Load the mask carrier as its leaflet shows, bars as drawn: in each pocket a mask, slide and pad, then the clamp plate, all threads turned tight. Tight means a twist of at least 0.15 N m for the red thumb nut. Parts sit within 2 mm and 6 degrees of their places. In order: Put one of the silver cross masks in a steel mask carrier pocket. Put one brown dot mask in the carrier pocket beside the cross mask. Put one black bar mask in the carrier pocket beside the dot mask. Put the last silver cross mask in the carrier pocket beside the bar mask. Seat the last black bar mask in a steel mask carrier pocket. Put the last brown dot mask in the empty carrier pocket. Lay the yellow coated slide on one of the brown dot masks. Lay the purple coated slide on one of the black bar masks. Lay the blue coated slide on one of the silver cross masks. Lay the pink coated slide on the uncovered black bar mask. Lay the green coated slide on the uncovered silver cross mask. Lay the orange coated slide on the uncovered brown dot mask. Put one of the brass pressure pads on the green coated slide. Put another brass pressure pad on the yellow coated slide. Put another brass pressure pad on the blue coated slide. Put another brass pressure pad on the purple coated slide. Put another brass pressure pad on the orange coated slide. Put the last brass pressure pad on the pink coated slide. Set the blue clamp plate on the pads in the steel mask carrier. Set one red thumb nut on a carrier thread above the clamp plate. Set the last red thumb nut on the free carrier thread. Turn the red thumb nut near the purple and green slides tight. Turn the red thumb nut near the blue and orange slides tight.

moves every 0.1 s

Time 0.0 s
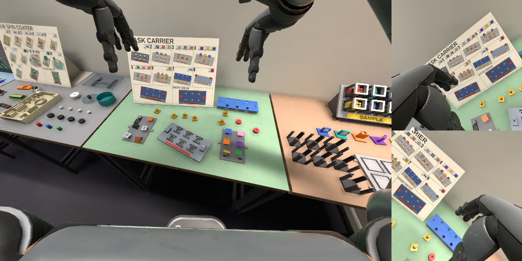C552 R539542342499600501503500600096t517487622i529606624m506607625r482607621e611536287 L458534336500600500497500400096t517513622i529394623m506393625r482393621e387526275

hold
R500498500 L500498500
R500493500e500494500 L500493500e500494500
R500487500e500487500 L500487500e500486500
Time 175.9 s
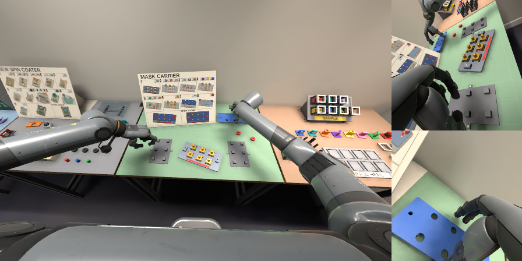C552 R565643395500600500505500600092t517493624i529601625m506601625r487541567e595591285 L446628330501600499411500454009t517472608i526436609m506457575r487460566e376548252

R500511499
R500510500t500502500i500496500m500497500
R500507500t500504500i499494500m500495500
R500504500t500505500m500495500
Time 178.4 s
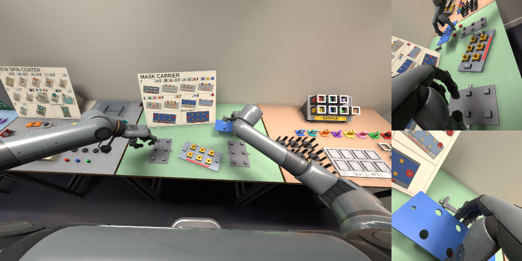C552 R555637364500600500518500598073t517502624i528591625m506591625r486542557e605598267 L446627330500600499411500454009t517472608i526436609m506457575r487460566e376548252

R475501455499505500500
R471500458499504500500
R466500463499504500500
R462500468499505500500
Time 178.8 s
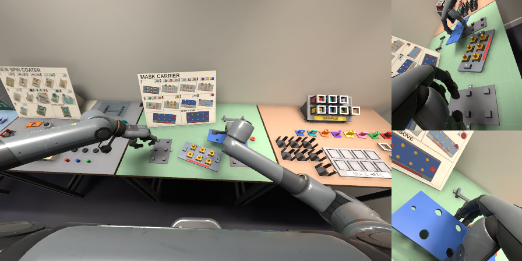C552 R545637348500600500524500597073t517502624i528591625m506591625r486542557e602603260 L446628330500600499411500454009t517472608i526436609m506457575r487460566e376548252

R457500473499505500500
R455500477499505500500e472514510
R455500481500505500500e470512513
R458500484500504500500
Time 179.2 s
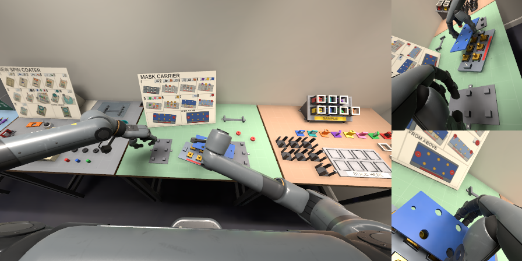C552 R523638336500600500532500595073t517502624i528591625m506591625r486543557e590610264 L446628330500600499411500454009t517472608i526436609m506457575r487460566e376549252

R464502486499503500500
R471503489499503501500
R482506493
R493508497
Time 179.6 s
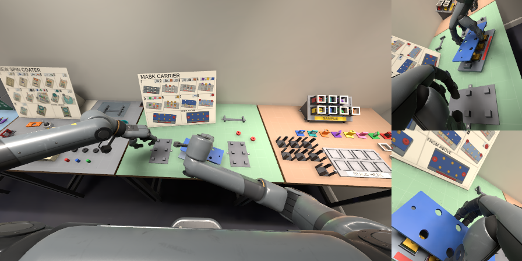C552 R511639331500600499537501593073t517502624i528591625m506591625r486543557e580613266 L446628330501600499411500454009t517472608i526436609m506457575r487460566e376548252

R498506499500500500500
hold
hold
hold
hold
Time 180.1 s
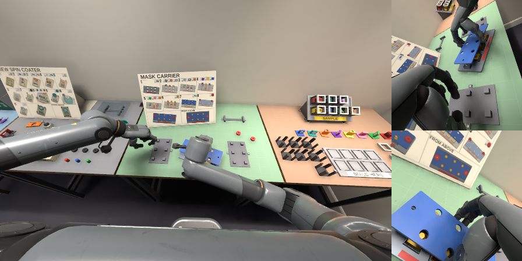C552 R510641331500600499537501593073t517502624i528591625m506591625r486543557e579614266 L446628330500600499411500454009t517472608i526436609m506457575r487460566e376548252

R500500500501501499500
R500502500
R500503500
R500504500
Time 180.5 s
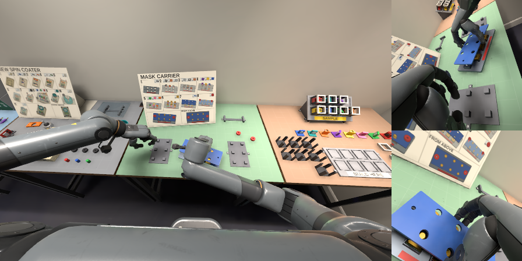C552 R510642331500600500537500593073t517502624i528591625m506591625r486543557e579614266 L446628330500600499411500454009t517472608i526436609m506457575r487460566e376548252

R500504500
R500504500
R500504500
R500504500
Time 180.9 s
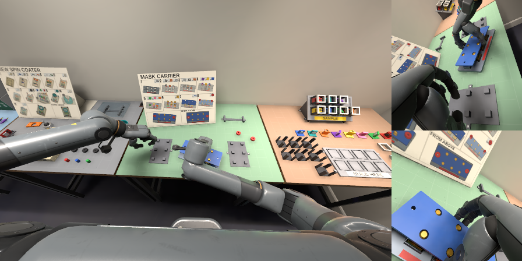C552 R510644331501600500537500593073t517502624i528591625m506591625r486543557e579614265 L446628330500600499411500454009t517472608i526436609m506457575r487460566e376548252

R500504500
R500504500
R501504499
R501503499
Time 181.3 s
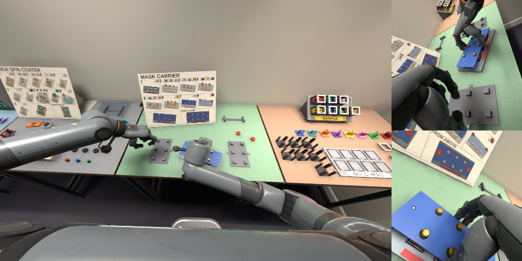C552 R510646331501600500537499593073t517502624i528591625m506591625r486543557e579614265 L446628330501600499411500454009t517472608i526436609m506457575r487460566e376548252

R500502500
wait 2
Rt501514501i500493501m500493500
R500499500t500505500i500498500m500498500
Rt500499500i500501500m500501500
Rt500499500i500501500m500501500
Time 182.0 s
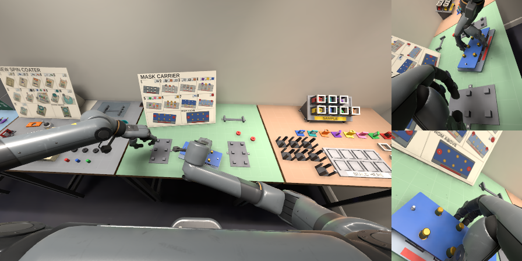C552 R510647331501600500537499593077t517499624i528593625m506593625r486543557e579614265 L446628330501600499411500454009t517472608i526436609m506457575r487460566e376548252

Rt500498500i500502500m500502500
Rt500498500i500502500m500502500
Rt500495500i501506500m500506500r500499501
Rr500499505
Rr500498506
R500497500t500506500i499492500m500494500r500499508
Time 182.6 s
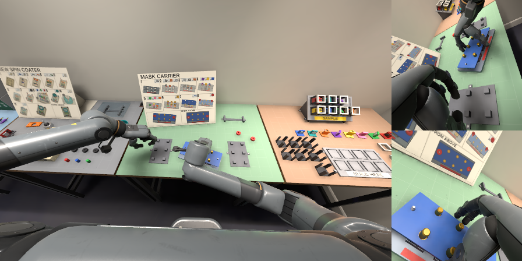C552 R510646331501600500537499593088t516494624i528599625m506598625r487541561e579614265 L446628330500600499411500454009t517472608i526436609m506457575r487460566e376548252

R500489500t500512500i499487500m500489500r500499506e502498505
R503480500500496500500i499488500m500489500
R510470499500488500500t500510500i499489500m500488500
R521467498500481500500t500511500i499488500m500488500
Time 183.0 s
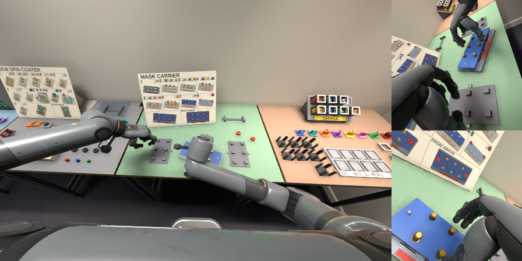C552 R512638331500600500530499596063t517506624i527585625m506586625r487540567e583612266 L446628330501600499411500454009t517472608i526436609m506457575r487460566e376548252

R535472498500477500500t500511500i499489500m500488500
R546482498500475500500t500510500i500495500m500494500e560472478
R551490498500475500500t500498500m500499500e563464469
R552495497500475500500t501503500i500496500m500497499r500500499e558457463
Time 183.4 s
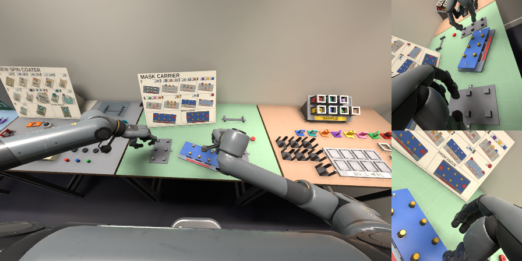C552 R530629330501600501493499600042t517517624i526576625m506576625r487540567e607601257 L446627330501600499411500454009t517472608i526436609m506457575r487460566e376548252

R552499497500475500500t500500499i500498500m500498500r500501500
R552500497500475500500t500502500i500499500r500501500
R552500498500476500500t500509499i500496499m500495499r500500499
R551501500500476500500t500501500i500500499m500499500r500499500
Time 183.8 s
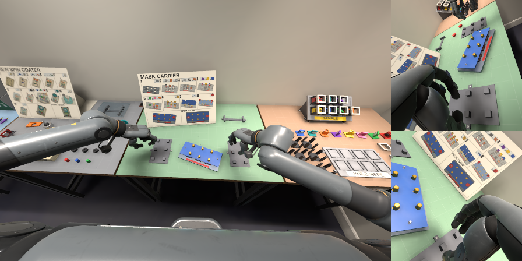C552 R553629329501600501456500590038t517518624i526573625m506573625r487541566e626576242 L446627330501600499411500454009t517472608i526436609m506457575r487460566e376548252

R549501503500477500500t500506499i500497499m500497499r500499499
R547500507500478500500t500498500i500502500m500502500r500500501
R545500513500478500500i500502501m500502500
R542499519500479500500
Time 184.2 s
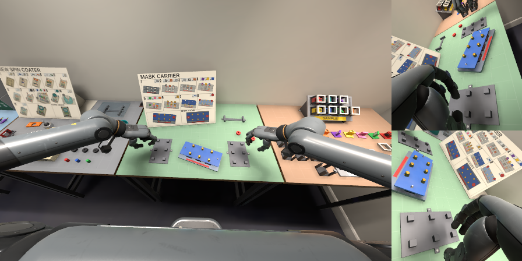C552 R575629332501600501428500569035t517521623i526572624m506573624r487540567e631551241 L446627330501600500411500454009t517472608i526436609m506457575r487460566e376548252

R532500529500477500500
R521502540499475500500
R511511543499475500500
R503521540500476499500
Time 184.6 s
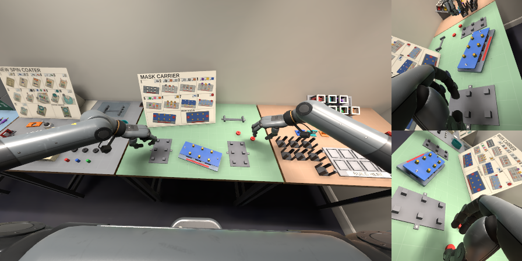C552 R585630346500600501410499544037t517520623i526574625m506573624r487540567e626567256 L446627330500600500411500454009t517472608i526436609m506457575r487460566e375548253

R499527527500479499500
R500528514500483499500
R502524505501489499500
R501516501501494499500
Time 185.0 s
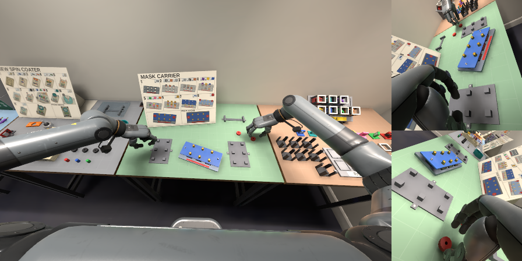C552 R585642356500600501401500515037t517520623i526574625m506574624r487540567e618577269 L446628329500600499411500454009t517472608i526436609m506457575r487460566e376548252

R501508499
hold
R500501500500500500500
R500500500
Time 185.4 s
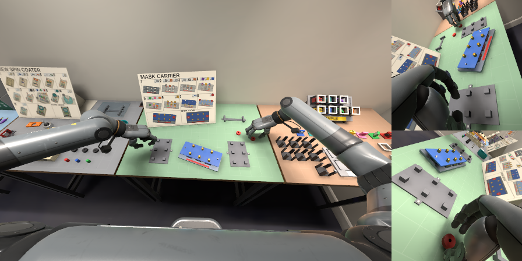C552 R585645356501600501401500512037t517520623i526574625m506574624r487540567e617578270 L446628330500600499411500454009t517472608i526436609m506457575r487460566e376548252

hold
hold
hold
R500504500
R500508501499499500500
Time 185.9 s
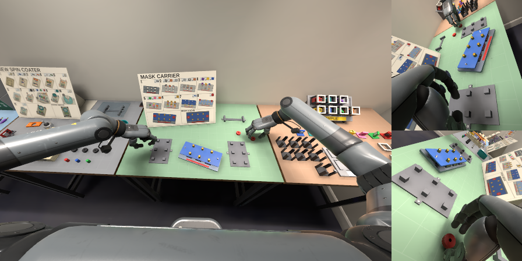C552 R585645356500600501401500512037t517520623i526574625m506574624r487540567e617578270 L446627330500600499411500454009t517472608i526436609m506457575r487460566e376548252

R500509501
R500508501t500502500i500497500m500498500
R500507500t500505500i500495500m500496500
R500504499i499495500m500496500
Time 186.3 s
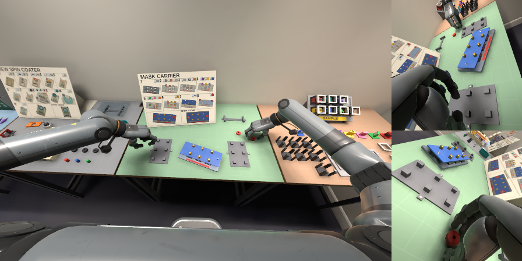C552 R585649356500600500401500511034t517521623i526571625m506572624r487540567e615580271 L446628330500600499411500454009t517472608i526436609m506457575r487460566e376548252

Rt500504500i499495500m500496500
Rt500503500i499495500m500496500
Rt500503500i499495500m500496500
Rt500503500i499494500m500496500
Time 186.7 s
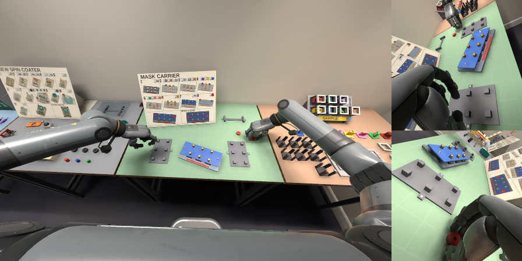C552 R585649356500600500401500511024t517526623i525565625m506567624r487540567e615580271 L446627330500600499411500454009t517472608i526436609m506457575r487460566e376548252

R500500500t500503500i499494500m500496500
Rt500499500i500499499m500496500
Ri500500499m500496500
Rt500499500m500495500
